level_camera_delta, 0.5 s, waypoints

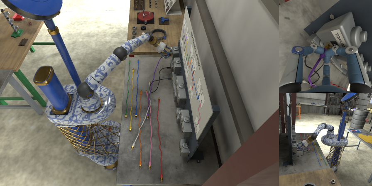R 221 1095 1195, 71 69 -10, 24 -37 -90, 7, tips 0 -13 133, 6 3 126, -10 10 133. Base. Camera 1305, -2 81 59, 100 3 0

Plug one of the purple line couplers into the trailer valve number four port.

R505497500499499484493t500510493i499499500m512488488 B500500500
